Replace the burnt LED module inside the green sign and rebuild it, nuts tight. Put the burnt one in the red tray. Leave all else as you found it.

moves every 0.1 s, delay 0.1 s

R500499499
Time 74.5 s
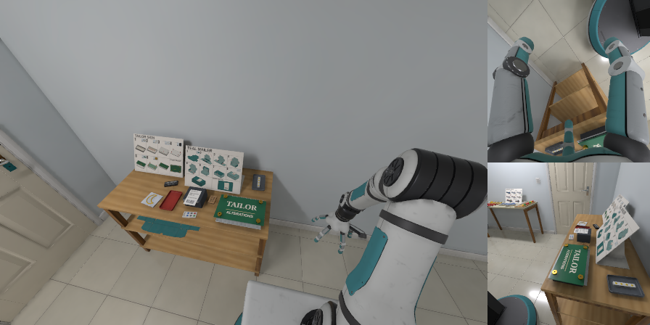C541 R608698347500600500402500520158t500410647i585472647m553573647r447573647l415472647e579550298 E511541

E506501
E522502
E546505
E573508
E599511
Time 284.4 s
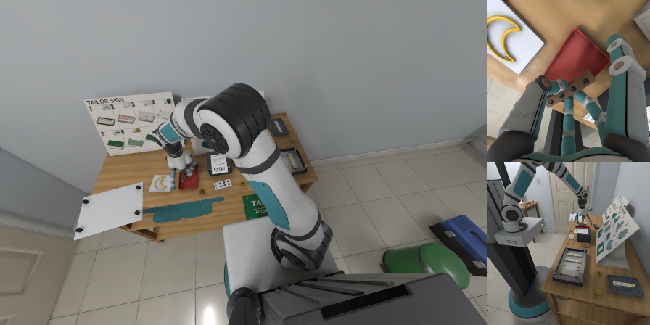C555 R430668357500600501599500487017t500484647i589471645m510513646r490513646l410471645e496545306 E489555

R501498499
R501500499
R500507498
R500516497
R500522498
R501524499
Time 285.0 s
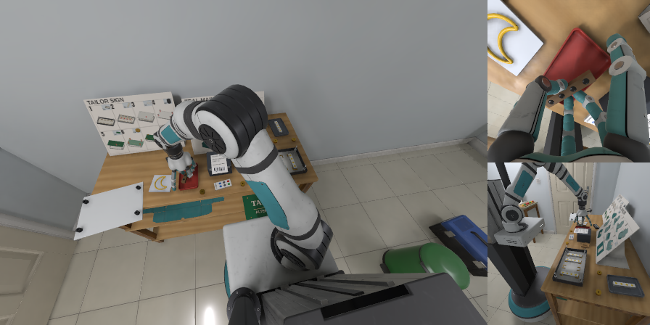C555 R430671357500600501599500487017t500484647i589471645m510513646r490513646l410471645e495547307 E489555

R501518499500500500500
R501510499
hold
R501500499
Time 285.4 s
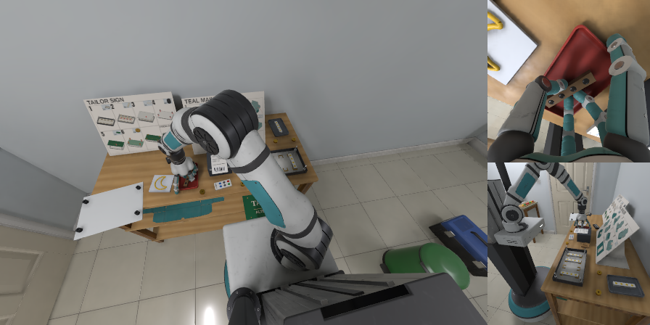C555 R430680356500600500599500487017t500484647i590471645m510513646r490513646l410471645e492550309 E489555

hold
hold
Rt500510495m498493497r500494498
Rt500508496m499495498r500495498
R501499500500499500500t500503498m500498499r500498499
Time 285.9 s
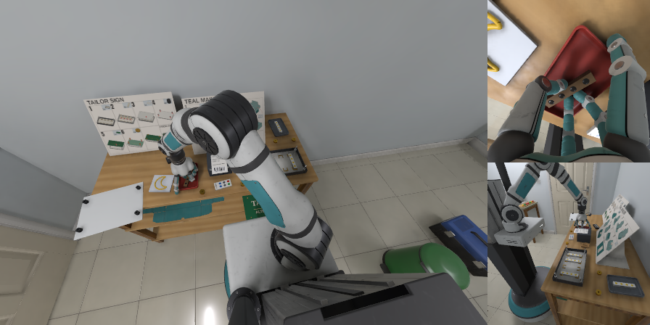C555 R430680356500600500599500487017t500484647i590471645m510513647r490513646l410471645e492550309 E489555

Rt500499500m500500499r500500499
Rm501500500
Rt500499500m501501500r499501500
hold
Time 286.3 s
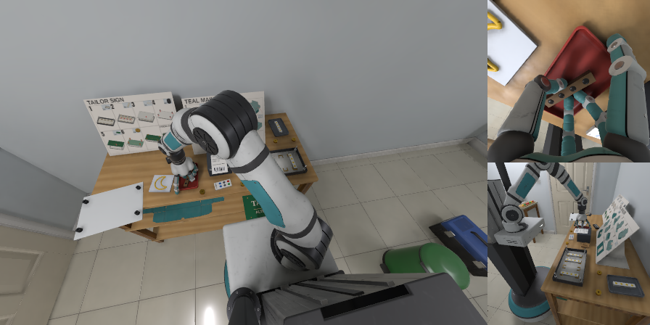C555 R430680357500600500599500488019t500482647i590471645m510514646r490514646l410471645e492550310 E489555

R501498499t500497499m502503500r498503500
R501491499t500494499i508497496m504505500r496505500l492498496
R501485499500501500500t500493500i513496492m505506500r495506501l487496492
R501482499i513496492r497504501l487496492
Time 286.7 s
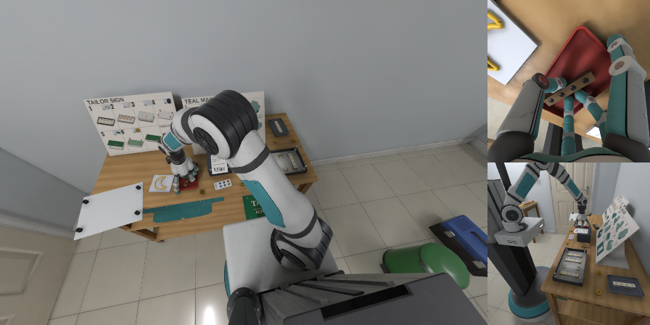C555 R430678356500600500599500487028t500477646i594470643m513517646r487517646l406470643e493549309 E489555

R501481499500500500500i512496491l488496492
R501481500500498500500i511496491r499501500l489496491
R501478500500495500500i509497493
R501467499500491500500
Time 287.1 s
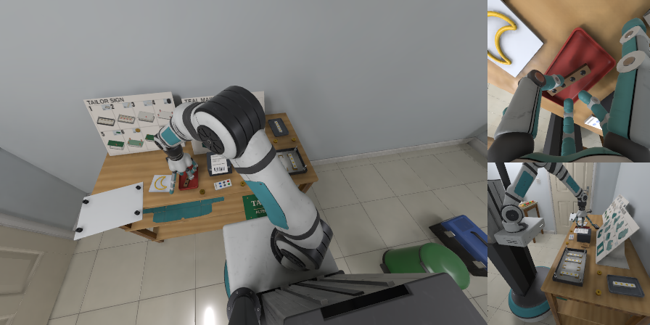C555 R430670357500600500599500489036t500474647i608465633m516521647r485520647l392465634e496546306 E489555

R501456499500488500500
R502458499500486500500i501500499l497499498
R502467500499482500500
R503480501499469500500l496499496
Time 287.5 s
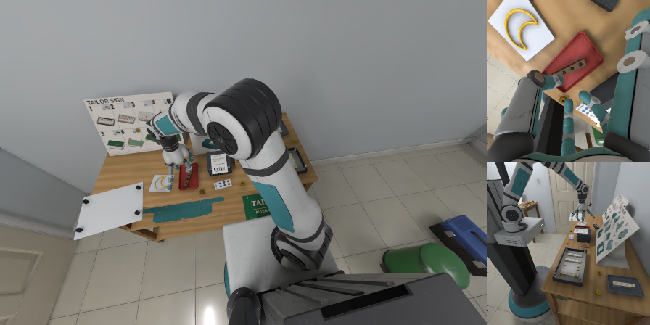C555 R430654356500600500600500508036t500474647i612464630m516521647r485521647l391464632e502541302 E489555

R505490502500458500500
R515497505500462500500
R526498510500472500500
R539498516500477500500
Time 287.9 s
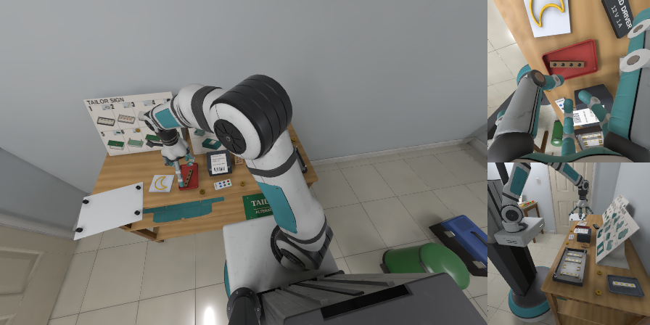C555 R433650358500600500584500554036t500474647i613463629m516521647r484521647l388464629e504539302 E489555

R549499520500477500500
R554499522500476500500
R555499523501476500500
R555499523501475499500
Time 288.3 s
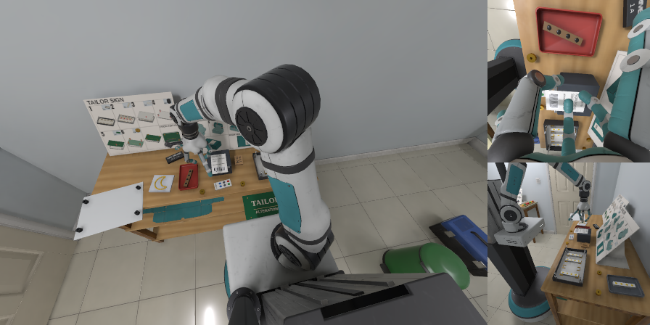C555 R455650367499600500556501583036t500474647i613463629m516521647r484521647l387464629e515535302 E489555

R555499523500475499500
R555499523500475499500
R555499523500475499500
R555500522500475499500
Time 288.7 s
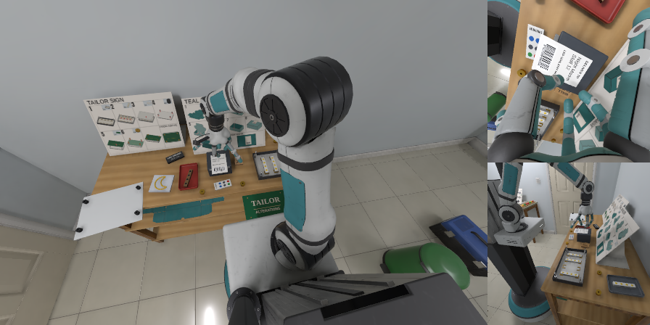C555 R479650378500600500522501598036t500474647i613463629m516521647r484521647l387464629e523533303 E489555

R555499523501475500500
R555499523501475500500
R555499523501475499500
R555499523500475499500
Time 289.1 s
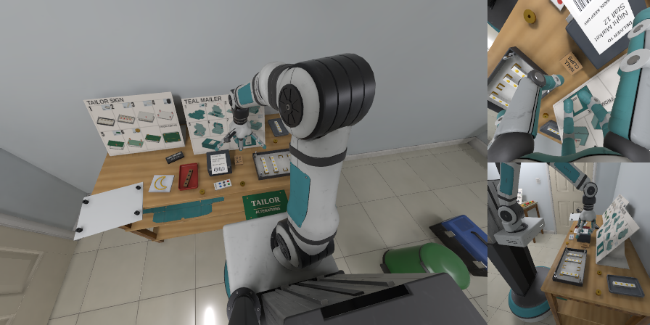C555 R499650386499600500489500599036t500474647i613463629m516521647r484521647l387464629e528533305 E489555

R555499523500475499500
R555499523501475499500
R555499523501475499500
R555499522500475500500
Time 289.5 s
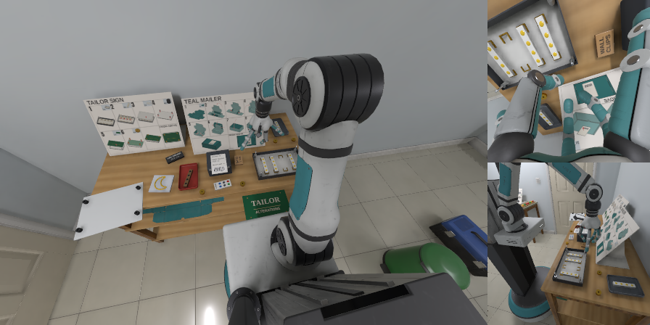C555 R523650397500600500453500588036t500474647i613463629m516521647r484521647l387464629e535535310 E489555

R554499523500475500500
R553499526501475499500
R550500530501474499500
R539500539500473499500
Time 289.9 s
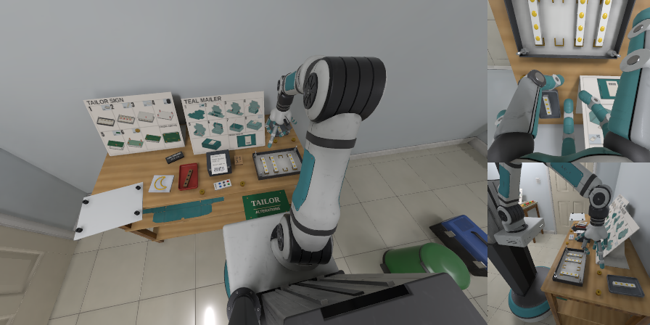C555 R549650409499600500421500561036t500474647i613463629m516521647r484521647l387464629e544541320 E489555

R526499548500472499500
R511499555501474499500
R498499556501477500500
R491500553501480500500
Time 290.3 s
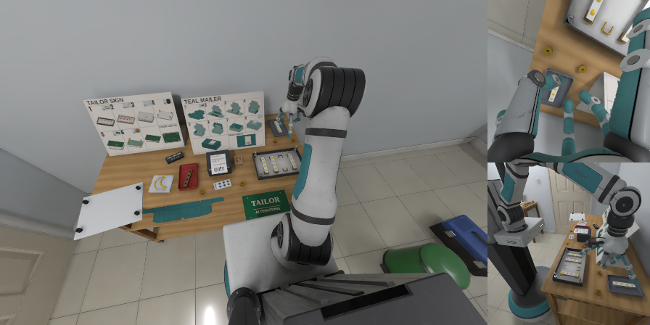C555 R558650427500600499404500529036t500474647i613463629m516521647r484521647l387464629e547551333 E489555

R491501547501482500500
R493507537501484500500
R494516527501484500500
R496527516501485500500
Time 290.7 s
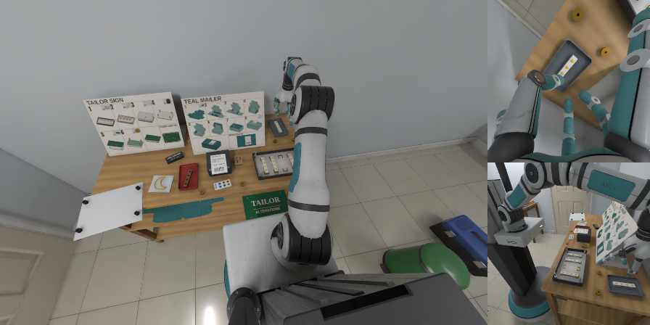C555 R556651448500600499400500501036t500474647i613463629m516521647r484521647l387464629e546570348 E489555

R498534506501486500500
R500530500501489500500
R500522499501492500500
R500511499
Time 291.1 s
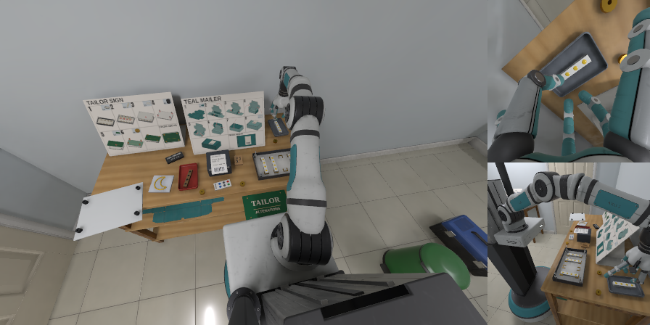C555 R554664452500600499402500481036t500474647i613463629m516521647r484521647l387464629e546579353 E489555

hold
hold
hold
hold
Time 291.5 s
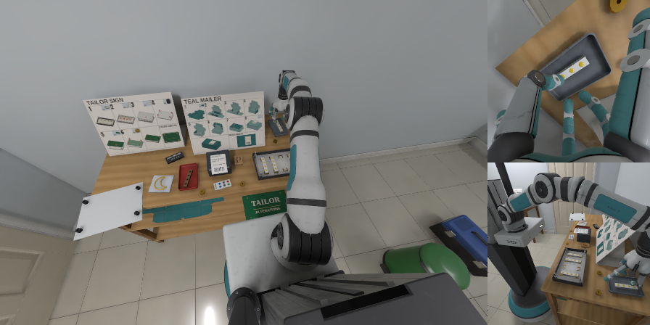C555 R554667452500600500403500477036t500474647i613463629m516521647r484521647l387464629e546580353 E489555

hold
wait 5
R504499505
R508499511
R511500514
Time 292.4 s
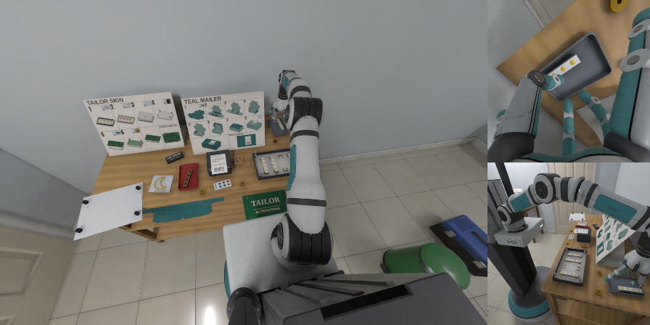C555 R555667453500600500403500477036t500474647i613463629m516521647r484521647l387464629e546582354 E489555

R510500513
R506499508501501500500l499499499
Rl496498496
R501499501l494498495
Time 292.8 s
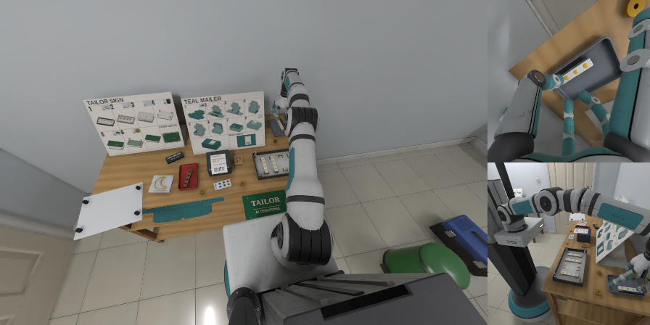C555 R559668458500600500402500478036t500474647i613463629m516521647r484521647l395466636e548592358 E489555

Rl492497494
Rl490497492
hold
Rl489496491
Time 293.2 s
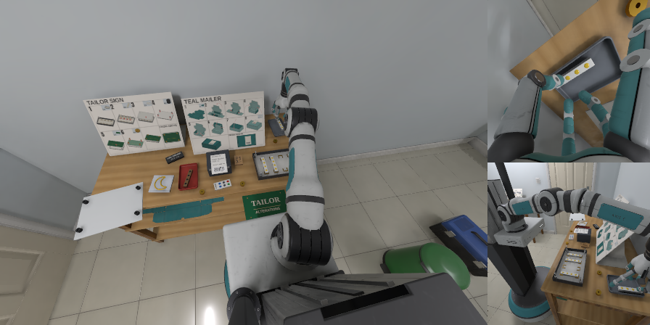C555 R559668459500600500402500478036t500474647i613463629m516521647r484521647l396466636e548592358 E489555

Rl488496489
Rl486495487
Rl485495486
Rt500503500m499499500r501499500l487495487
Rt500506500m497496500r503496500l490497491
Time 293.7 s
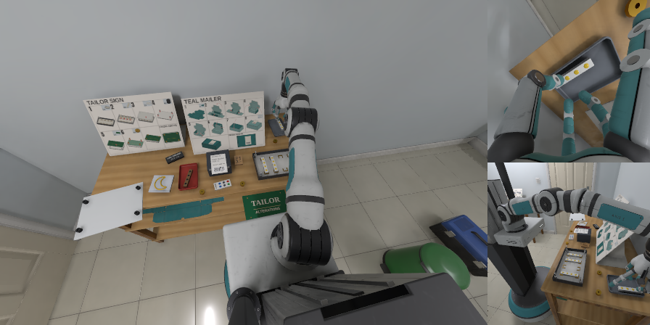C555 R559668459500600500402500478036t500474647i613463629m516521647r484521647l395466636e548592358 E489555

R501498501500499500500l492497492
Rt500506500m497496500r503496500
Rt500506500m497496500r503496500
Rt500506500m497496500r503496500l491497492
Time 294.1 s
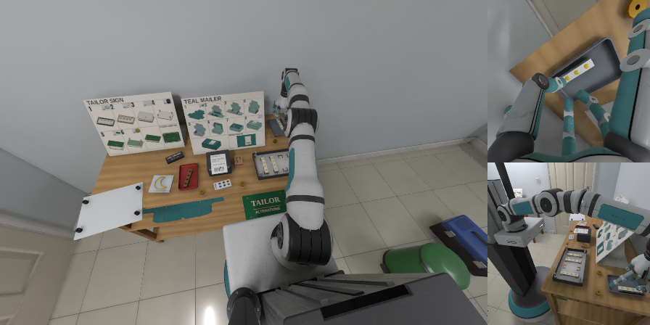C555 R559668459500600500403500477026t500480647i613463629m513517647r487517647l397466637e548593358 E489555

Rt500506500m497496500r503496500
Rt500506500m496496500r504496500
Rt500506500m496496500r504496500
Rt500506500m496495500r504495500
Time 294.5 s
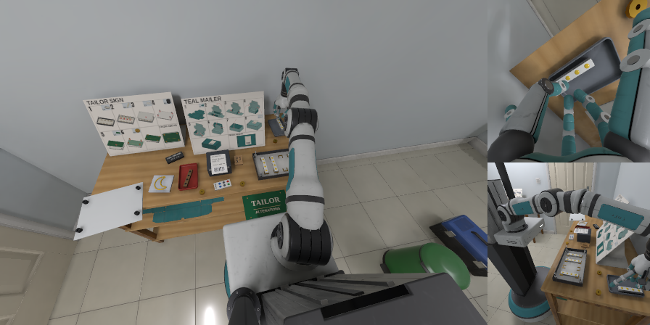C555 R559668459500600500403500477014t500488647i613463629m510513647r491513647l397466637e548593358 E489555

Rt500506499m497495499r503495499
Rm496495499r504495499
R500499500501501500500m495494501r505494501
hold
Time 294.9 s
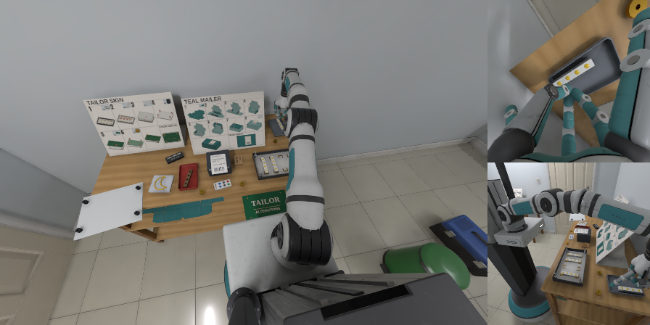C555 R559668459500600500403500477002t500495647i613463629m507508647r493508647l397466637e548593358 E489555

Rt500505498i499500501m496496497r504496497l491497492
Ri495501504m496496495r504496495l493498494
Ri494502505m496497495r504497495l495498495
Ri494502505l495499496
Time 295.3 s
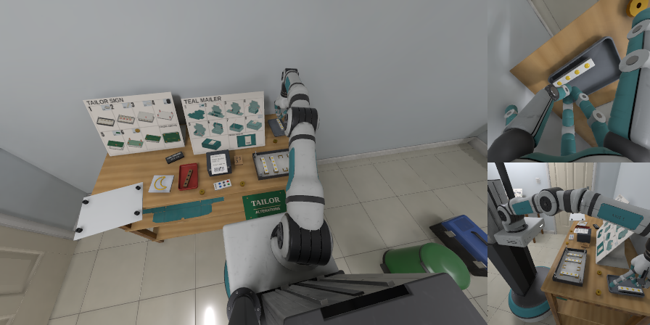C555 R559668459500600501402500478000t500496647i610464631m507506649r493506649l397466638e548592358 E489555

Ri494502504l496499496
Ri495502504
Ri496501503l496499496
hold
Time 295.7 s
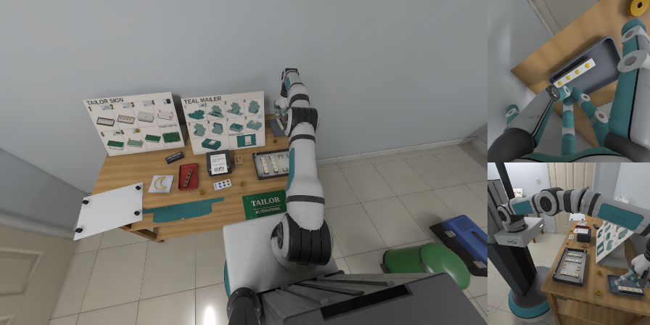C555 R559668459500600501402500478000t500496647i604466636m507507648r493507648l398467639e548592358 E489555

hold
R501502495499500500500
R503506492
R503512491
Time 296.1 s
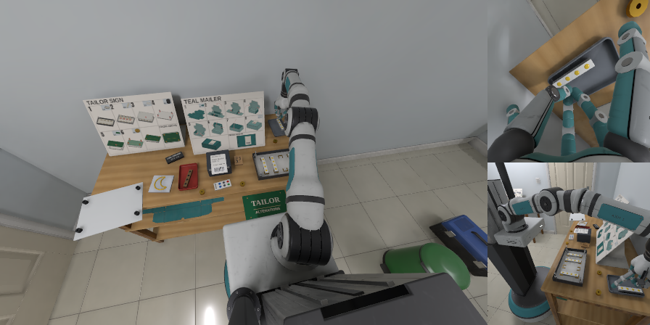C555 R559669457500600500402500478000t500496647i602467638m507507648r493507648l398467639e548591357 E489555

R503515492
R501515495
R500511498
R500507499
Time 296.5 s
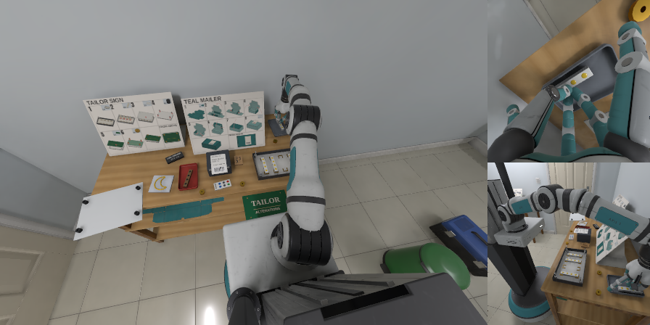C555 R560675456500600500402500478000t500496647i602467638m507507648r493507648l398467639e549589357 E489555

R500504498
R500502498r504496497
R500500499
hold
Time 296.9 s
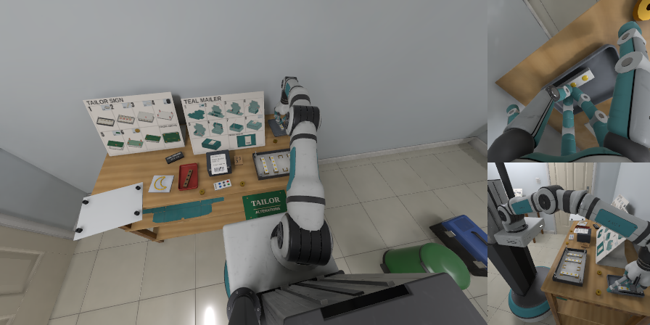C555 R560677456500600500402500478000t500496647i602467638m507507648r493507648l398467639e549590357 E489555

Rm496496497
hold
R499500496
R497500494
R495500493t500502498r504497497
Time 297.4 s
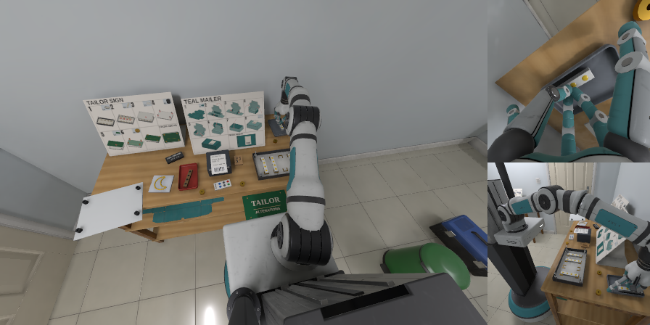C555 R560677455500600500402500478000t500496647i602467638m507507648r493507648l398467639e549588356 E489555

R495500493
R496499492
R496499493t500506497m494494496r506494496
R496497494t500509495i495502503m493492494r507492494l498499498
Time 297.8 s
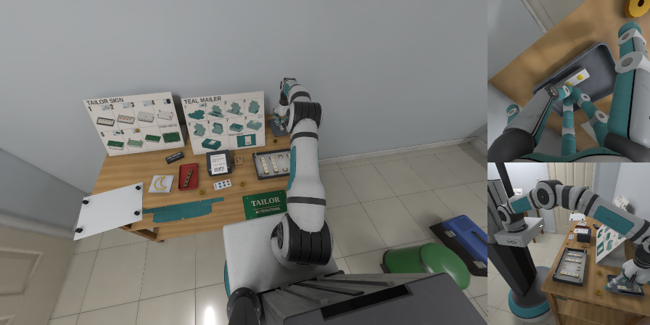C555 R558677452500600500402500478000t500496646i602467638m506507648r493507648l398467639e548584355 E489555

R497494495i494502504r508492494l499500499
R499486497i494502504l501500500
R500479498i493502504m493492494
R500478499i494502503l498499499
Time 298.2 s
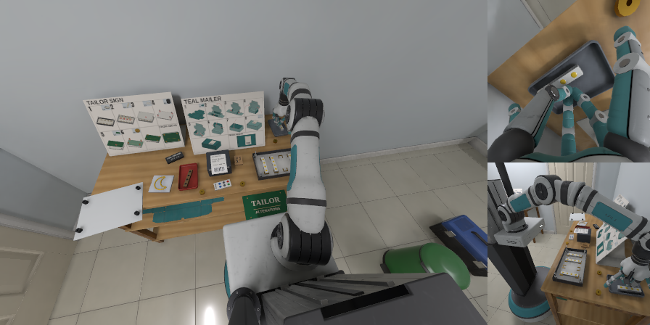C555 R557673451500600500402500478000t500497646i596469641m506507648r494507648l402468642e547580353 E489555

R500483499t500506498i493502503m494494496r506494496l498500499
R500491500t500502499i499501501m496497497r504497497l496499497
R500496500i505499498l495498496
Ri508498496l494498496
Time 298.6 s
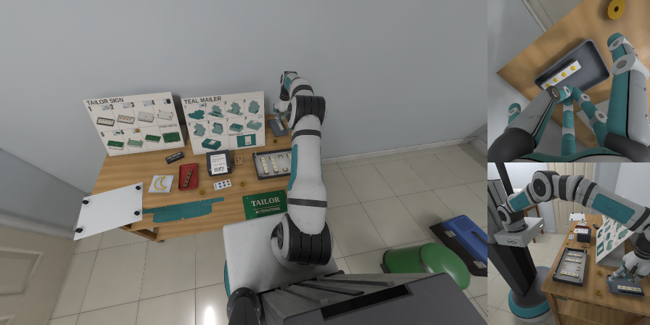C555 R557668451500600500402500478000t500497646i590471644m507507648r493507648l401468641e547578353 E489555

Ri507498496l493498495
Rt500502498i505498497l496499497
Rt500496500i506498496m499501499r501501499l496498496
Rt500485501i510496492m505509499r495509499l495498496
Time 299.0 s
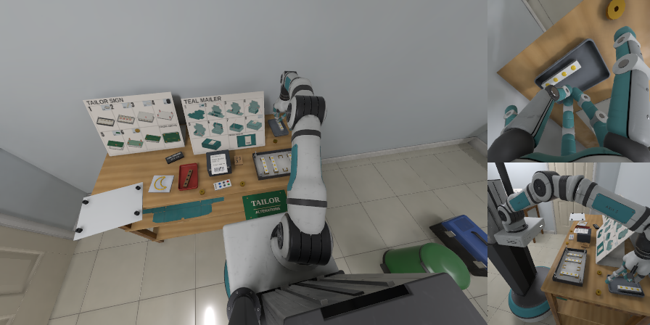C555 R557668451500600500402500478000t500496646i599468640m507507648r493507648l396466637e547579353 E489555

Rt500479501i512496491m509514500r492514500l493497493
Rt500482500i510497492m508513500r492513500l493498494
Rt500490500
hold
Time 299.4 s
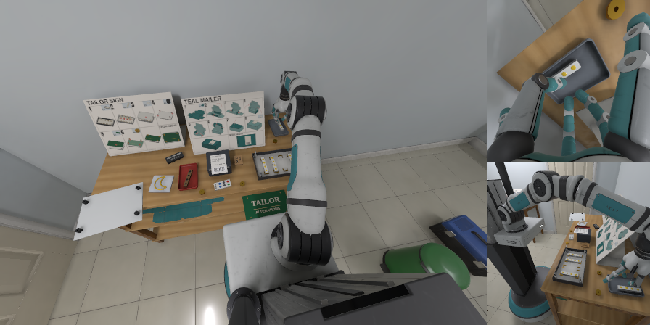C555 R557668451500600500402500478029t500477647i611464631m513518647r487518647l390464631e547579353 E489555

Rm501501500r499501500
hold
Rt500501500
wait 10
R500491499500503500500
R500481498500507500500
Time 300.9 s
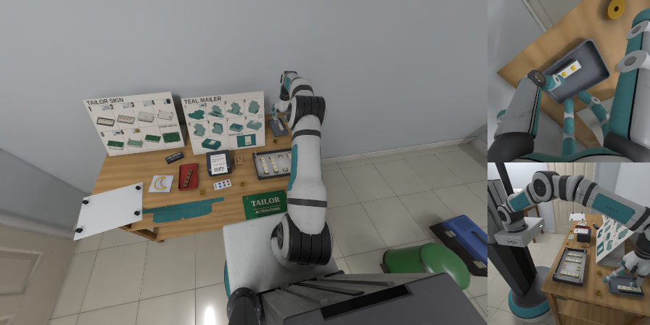C555 R557668451500600500402500478037t500474647i613464629m515521647r485521647l387463629e547578353 E489555

R501467496500512500500
R502458492500517500500
R503456481500521500500
R505460470500524501500
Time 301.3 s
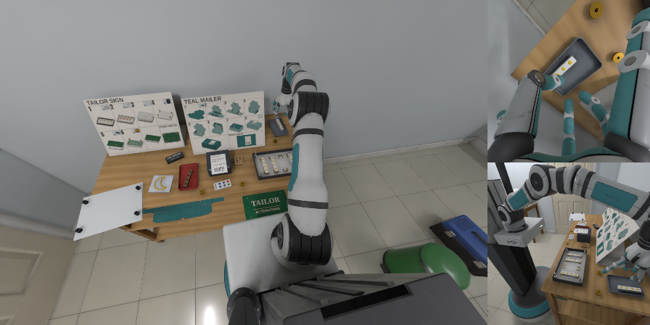C555 R557655449500600500400500495037t500474647i613464629m515521647r485521647l387463629e547573350 E489555

R507463465500532501500
R508467466499540500500
R507477475499546500500
R506486484500550500500
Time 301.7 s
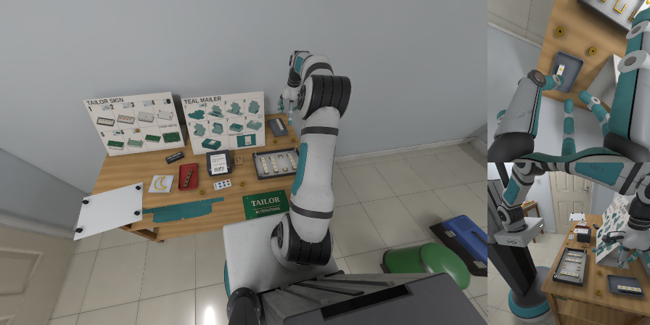C555 R560638435500600500413500550037t500474647i613464629m515521647r485521647l387463629e547553335 E489555

R505492491499552500500
R505495495499553500500
R505498498500553500500
R505500500500553500500
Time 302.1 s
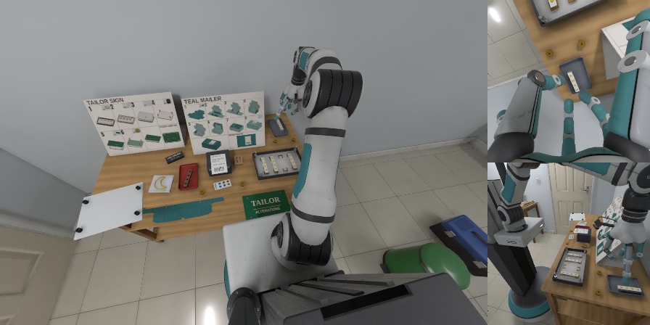C555 R561635432500600500464500593037t500474647i613464629m515521647r485521647l387463629e548551333 E489555

R504503503500553500500
R503506507500553500500
R500513514501551500500
R498522522501548500500
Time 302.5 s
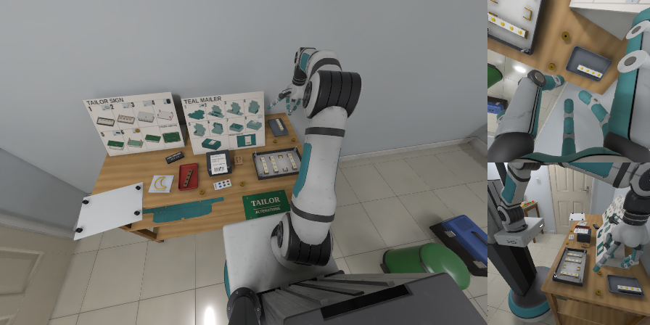C555 R563637434500600500551500586037t500474647i613464629m515521647r485521647l387463629e548555337 E489555

R496531529500542500500
R496537531500534500500
R496542524501526500500
R498544513501522500500
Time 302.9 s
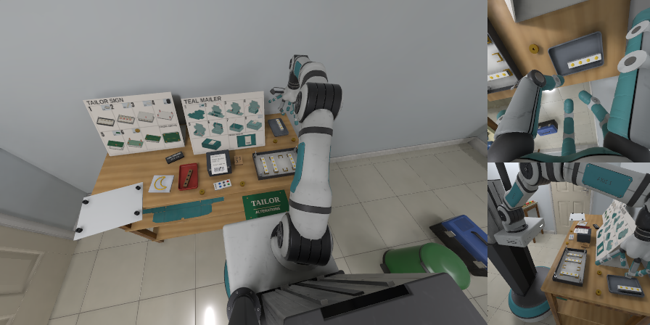C555 R562650445501600499588500548037t500474647i613464629m515521647r485521647l387463629e549567346 E489555

R499538505501517500500
R499528501501511500500
R499515499501505500500
R500505499
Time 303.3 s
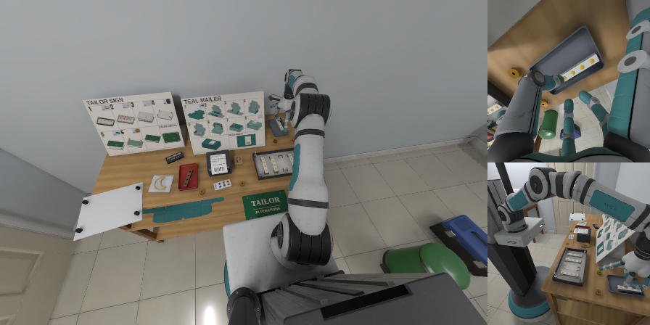C555 R561666449501600499597500523037t500474647i613464629m515521647r485521647l387463629e549576351 E489555

hold
hold
hold
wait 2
R499498504
